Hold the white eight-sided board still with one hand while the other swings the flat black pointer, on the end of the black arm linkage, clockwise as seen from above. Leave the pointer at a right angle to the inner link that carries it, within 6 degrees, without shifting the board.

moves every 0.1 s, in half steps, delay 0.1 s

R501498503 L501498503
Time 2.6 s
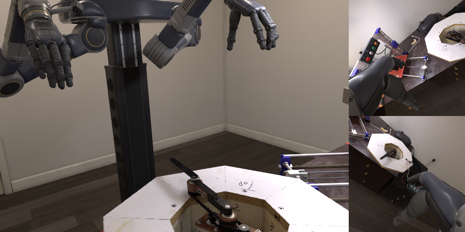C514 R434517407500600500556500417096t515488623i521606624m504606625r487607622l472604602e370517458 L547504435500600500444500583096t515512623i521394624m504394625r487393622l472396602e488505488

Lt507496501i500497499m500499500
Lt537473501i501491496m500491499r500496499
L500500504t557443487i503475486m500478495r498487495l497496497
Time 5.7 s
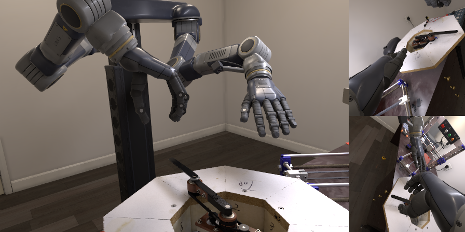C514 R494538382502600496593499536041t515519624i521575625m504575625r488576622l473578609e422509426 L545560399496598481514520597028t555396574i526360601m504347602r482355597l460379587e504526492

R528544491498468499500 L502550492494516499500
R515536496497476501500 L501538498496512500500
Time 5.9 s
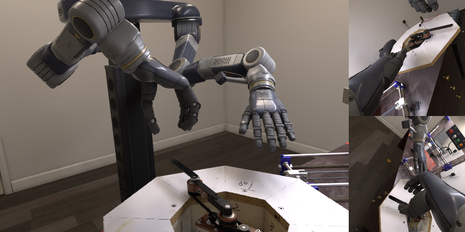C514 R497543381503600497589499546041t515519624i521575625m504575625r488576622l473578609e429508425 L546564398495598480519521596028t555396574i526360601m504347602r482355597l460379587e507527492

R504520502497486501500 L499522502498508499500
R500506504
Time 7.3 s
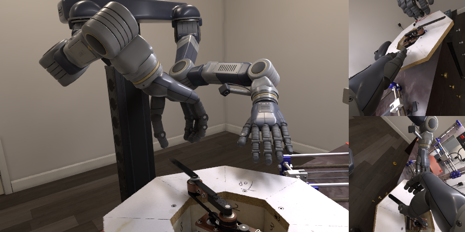C514 R499547381503600496585500553039t515520624i521574625m504574625r488575622l472577609e431508425 L545569398495598479524522595028t555396574i526360601m504347602r482355597l460378587e508527492

R498532504i500495500m500495500r500495500l500495500e501508503 L498534504
R497540501t500501500i500499500m500499500r500496500l500496500 L497538501
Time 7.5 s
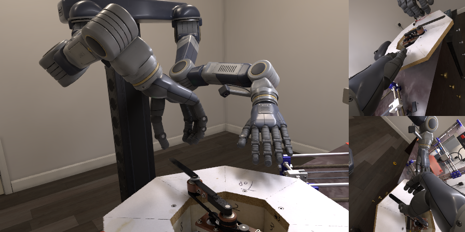C514 R499549381503600496585500553033t515523624i521571625m504571625r488571622l472573609e431509426 L545572398495598479524522595028t555396574i526360601m504347602r482355597l460378587e509528492

R497538501t500504500i500498500m500499500 L497534501
R498532504t500502500i500498500m500498500l500499500 L501528503
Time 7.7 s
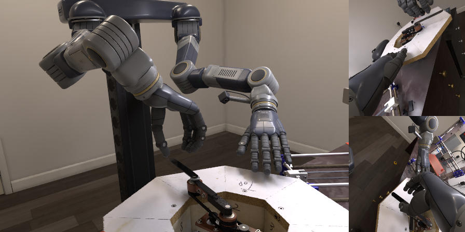C514 R498554380503600496585500553031t515524624i521570625m504570625r488569622l472571609e431511426 L545576398495598479524522595028t555396574i526360601m504347602r482355597l460378587e510529493

R500522504t500503500r500496500l500496500 L500520504
R500514504t500509498i500494499m500496499r500495500l500495500 L500518504i500498497m500501502l500499499
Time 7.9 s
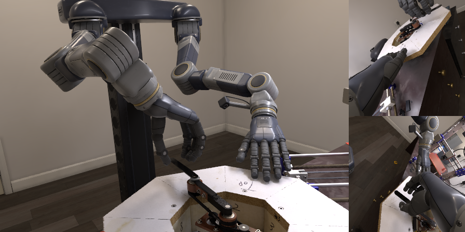C514 R498557381503600496585500553028t515526624i521569625m504569625r488568622l472570609e431512426 L545578398494597478524523594029t555396574i527358599m504346601r482355597l460378586e510530493

R501508503t500507500i500492500m500493500r500495500l500495500 L498518504m500501502
Rt500501500i500498500m500499500 L498516504i500499498m500501502l500499498
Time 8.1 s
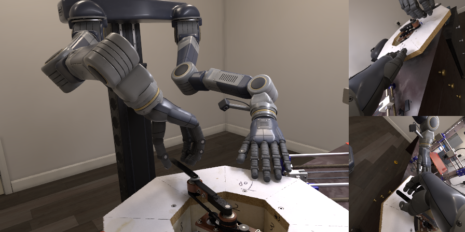C514 R498559381503600496585500553021t515530624i521565625m504566625r488564622l472566609e432512427 L545579398494597477524524594031t555396574i527357597m504345600r482355597l460378586e510530494

R502500501t500505499i500498500m500499500r500497500l500497500 L498514504504500500500i500499498m500502503l500498498
Rt500501500i500497500m500496500r500496500l500496500 Lm500503504
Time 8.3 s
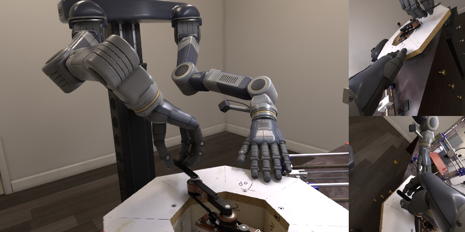C514 R498559381503600496585500553018t515531624i521563625m504564625r488563622l472565609e432512427 L545579398494597476523525594032t555396574i527356596m504344599r482354596l460378586e510531494

Rt500502500m500496500r500496500l500496500 Li500500499r500502502l500499499
Rt499501501i500496500m500496500 Li500500498m500505506l499499498
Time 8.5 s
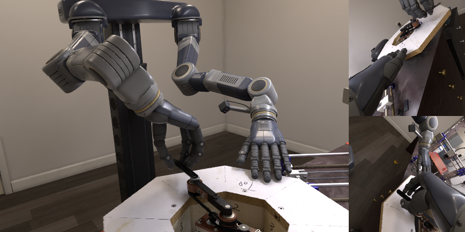C514 R498559381503600496585500553013t516533624i521561625m504562625r488560622l472562609e432512427 L545580398494597475523526594032t555396574i527356596m504344599r483354596l460377585e510531494

Rt500502501i500497500m500496500 Li500501499r500502503
Rt500499500i500499500m500501500r500498500l500498500 Li500500498m500505506r500502503
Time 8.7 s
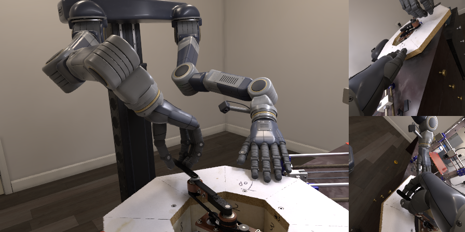C514 R498559381503600496585500553012t515533625i521560626m504560625r488558622l472560609e432512427 L545579398494597475523526594032t555396574i527356596m504344599r483354596l460378586e510531494

Rt501506498i500496499m500500499r500497500l500497500 Li500500497m500506507r500503503l500499499
Rt501513495i500493497m500498498 Li500498496r499501501l500498498
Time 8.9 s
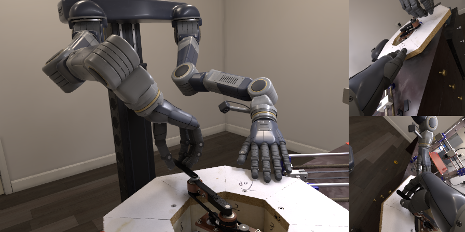C514 R498559381503600496585500553012t515533624i521560626m504560625r488557622l472559609e432512427 L545579398494597475523526594032t555396574i527355595m505344599r483354596l460378587e510531494

R500500500t501516495i499491497m500496499r500497499 Li500498495m500507507r499502502
Rr500496498 Li500500499m500507508r499503504l500498498
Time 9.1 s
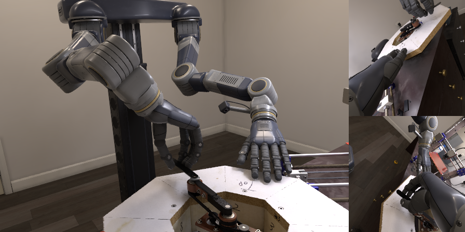C514 R498559381503600496585500553009t516535624i521559625m504559624r487557622l472558609e432512427 L545580397494597475523526594033t555396574i527354592m505344599r482354596l460377585e510531494

Ri499491497l500499500 Li500502503
Rm500497499 Li500503505m500508509
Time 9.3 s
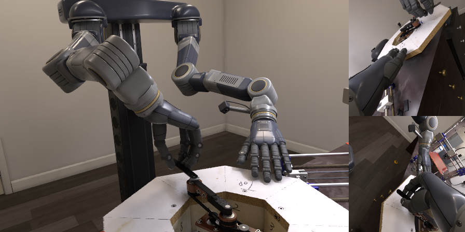C514 R498559381503600496585500553009t516535624i520559625m504559625r487556622l472557609e432512427 L545580397494597475523526594032t555396574i527355593m505344599r482354596l460376584e510531494

Rr501498499 Li500501503r500504504
R503500504500506500500 Li500501502m500509509
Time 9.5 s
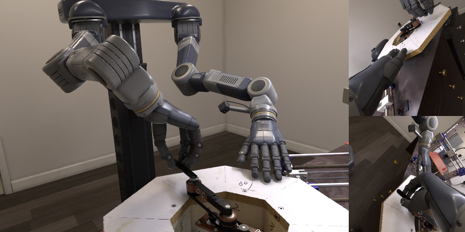C514 R498559381503600496585500553009t516535624i521559625m504559625r487556621l472557609e432512427 L545579397494597475523526594032t555396574i527356595m505344599r482354597l460376584e510531494

R508500506500514500500 Lm500509510
R514498507500522500500 Li500502502
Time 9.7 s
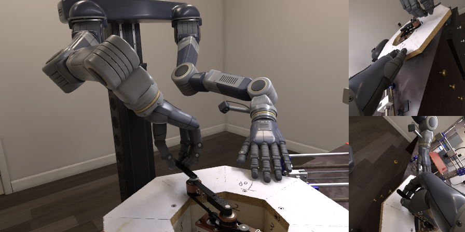C514 R499559381502600496587500549008t516535624i521559625m504559625r488557621l472557609e430514427 L545579397494597475523526594031t555396574i527356596m505345600r482355597l460376584e510531494

R518498509500532500500 Lm500509510
R523500509500538500500 Li499501502r499503503
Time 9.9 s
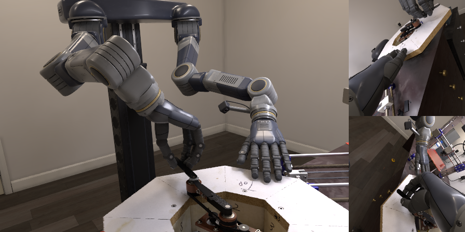C514 R500559381502600495591500542009t516535624i521559625m504559625r488557621l472557609e428516428 L545579397494597475523526594031t555396574i527356596m505345600r482355597l460376584e510531494

R523500507500538500500e476516508 Li499501502m499510510
R523498507500538500500
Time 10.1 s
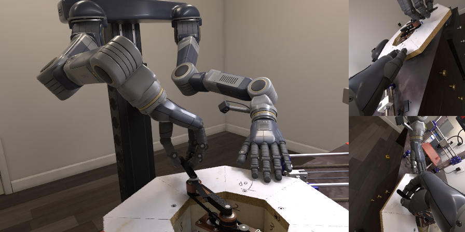C514 R503559382501600495597500525008t516535624i521559625m504559625r488557621l472557609e425518429 L545579397494597475523526594031t555396574i527356596m504345601r482355597l460376584e510531494

R522498504500538500500 Li500501500
R523500502498538499500 Lm500510510r500503503
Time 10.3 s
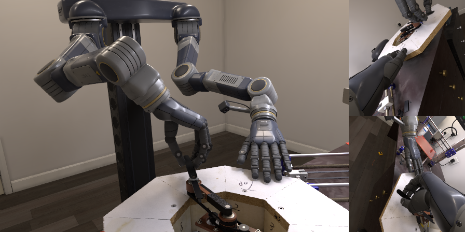C514 R506559382500600495599500510009t516535624i521559625m504559625r488557621l472557609e424519429 L545579397494597475523526594031t555396574i526356597m504346601r482356598l460376584e510531494

R524500500498538499500 Li500501501m500510511
R524500500501538498500 Li500502502
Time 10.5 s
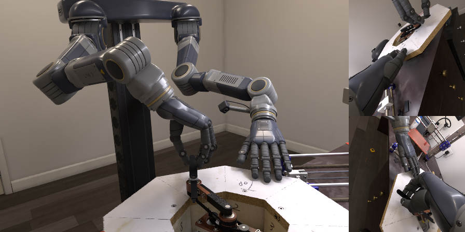C514 R508559382500600494600500499008t516535624i521559625m504559625r488557621l472557609e423521430 L545579397494597475523526594031t555396574i526356596m504346601r482356598l460376584e510531494

R523498498501538498500 Li500502503m500511511r500504504
R524498496500538500500 Lm500510510r500503503
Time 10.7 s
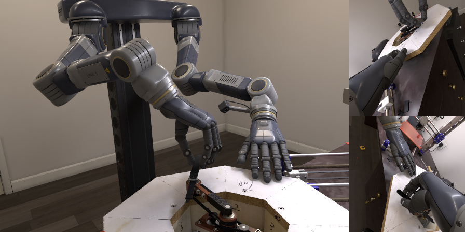C514 R511559382499600495598500481008t516535624i521559625m504559625r488557621l472557609e423522430 L545579397494597475523526594030t555396574i527357597m504346601r482356598l460376584e510531494

R523500493500538500500e511492496 Li500501502m500510510r500502503
R521500492500538500500e512490494 Lm500511510
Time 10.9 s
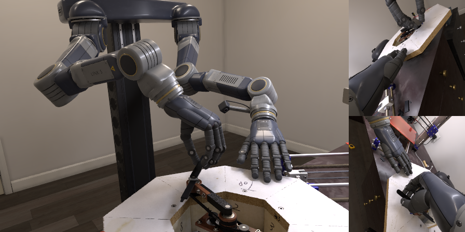C514 R513559381499600495595500467008t516535624i521559625m504559625r488557621l472557609e424521430 L545579397494597474523526594030t555396574i527357597m504346601r482356598l460376584e510531494

R522498491500538500500t500514495m500496498r500498499 Li500501500
R520498490500538500500 Li500503503
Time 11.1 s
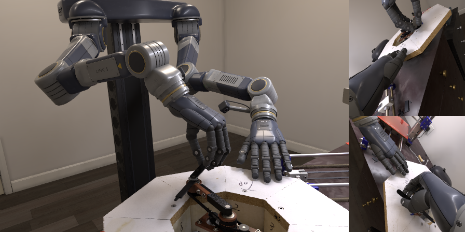C514 R515559380498600496589500454008t516535624i521559625m504559625r488557621l472557609e426520429 L545579397494596474523526594030t555396574i527357597m505346601r482356598l460376584e510531494

R519498489500538500500 Li500501501m499512511
R518498486500538500500 Lm499512512
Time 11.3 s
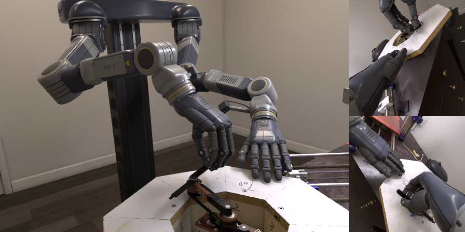C514 R517559379497600496583500445008t515535624i521559625m504559624r488557621l472557609e428519429 L545579397494596474523526594030t555396574i527357597m505347601r482356598l460376584e510531494

R518498486498538499500 Lr500502502
R516498485498538499500
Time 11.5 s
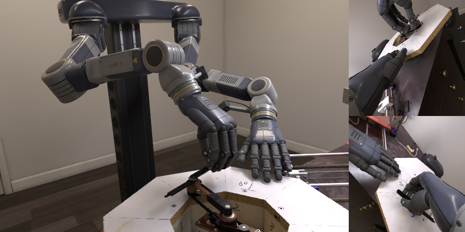C514 R519559376497600496572500431008t515535624i521559625m504559624r488557621l472557609e431519429 L545579397494596474523526594030t555396574i527357597m504347601r482356598l460376584e510531494

R515498483500538500500
R512498484500534500500 Lm500511512r501501501
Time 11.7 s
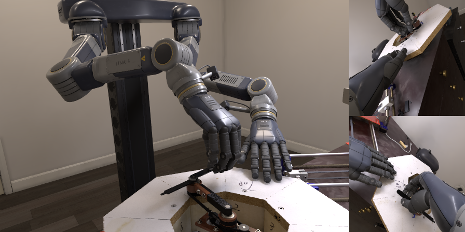C514 R521559374496600497561500421008t515535624i521559625m504559624r488557621l472557609e435518429 L545579397494596474523526594030t555396574i527357597m504347601r482356598l460376584e510531494

R510498489500526500500e528484498
R504498495500514500500 Li500501500
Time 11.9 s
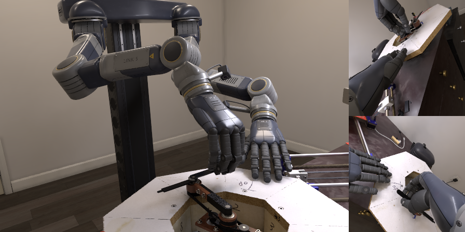C514 R522559373496600497554500416008t515535624i521559625m504559624r488557621l472557609e438516429 L545579397494596474523526594030t555396574i527357597m505346602r483356598l460376584e510531494

Lm499512512
hold
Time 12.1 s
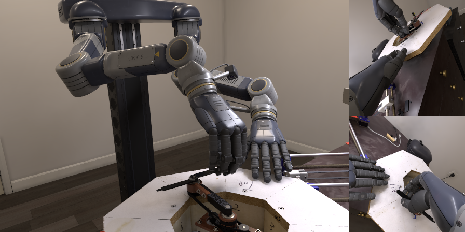C514 R522559373496600498551500414008t515535624i521559625m504559624r488557621l472557609e439516428 L545579397494596474523526594030t555396574i527357597m505346602r483356598l460376584e510531494

Li500502502m499513512r500501501
Rt500513495i500492497r500499500
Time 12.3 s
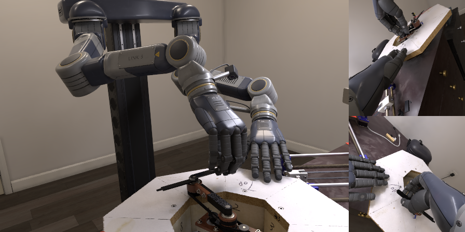C514 R522559373496600498551500414008t515535624i521559625m504559624r488557621l472557609e438516428 L545579397494596474523526594030t555396574i527357597m505346602r483356598l460376584e510531494

Rt500506498i500496499m500498499 Lm499512511
R500496500t500499500i500501500m500501500r500500499
